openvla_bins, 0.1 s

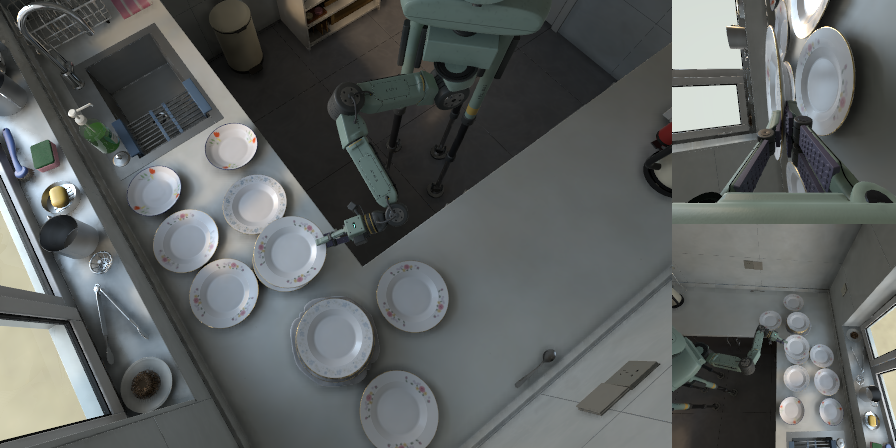R -44 55 1168, -91 35 21, 30 24 92, 4. Base. Camera 2053, -5 -32 -95

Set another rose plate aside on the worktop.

147 128 125 127 125 118 1 128 128 128
